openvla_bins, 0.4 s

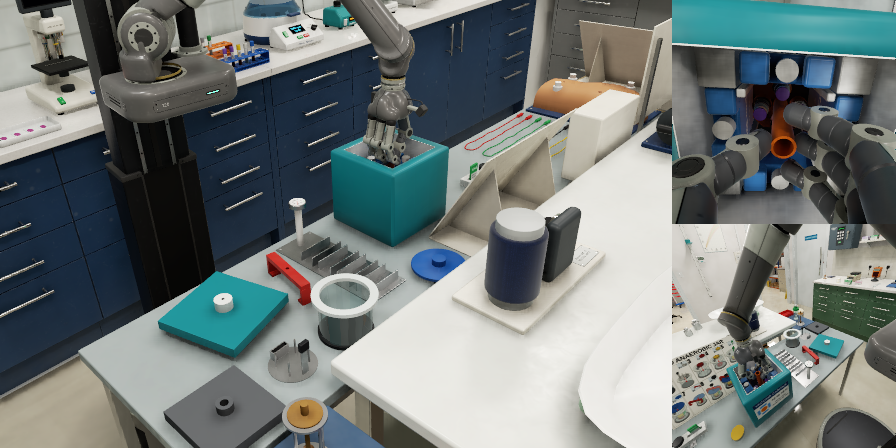R 140 -180 1594, 1 87 49, -71 35 -61, 19, tips 0 -23 176, 30 8 176, 0 19 179, -30 8 176. Camera 868, -4 -86 -52

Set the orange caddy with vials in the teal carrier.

129 144 137 128 128 128 6 128 128 128 128 128 128 128 128 128 128 128 128
